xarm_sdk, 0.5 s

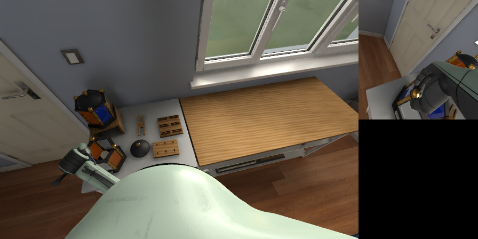R 431 406 927, 0 -1 -100, 83 56 0, 36, tips 19 28 149, 30 84 150, 9 84 150, -13 49 80. Base. Camera 101 -13 1667, 56 -10 -82, -18 -98 0
arm.set_servo_cartesian([431.1, 405.6, 927.0, -180.0, 0.5, 124.3])
arm.set_gripper_position(268)
arm.move_thumb(19.0, 28.4, 148.7)
arm.move_index(30.5, 83.9, 149.6)
arm.move_middle(8.5, 83.8, 149.8)
arm.move_ring(-13.4, 48.7, 80.0)
base.move(0.0, 0.0, 0.0)

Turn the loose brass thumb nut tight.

arm.set_servo_cartesian([430.1, 406.0, 926.0, -179.9, 0.4, 142.3])
arm.move_thumb(19.2, 28.4, 148.6)
arm.move_index(31.2, 84.3, 149.8)
arm.move_middle(7.6, 83.8, 149.8)
arm.move_ring(-13.4, 48.7, 80.1)
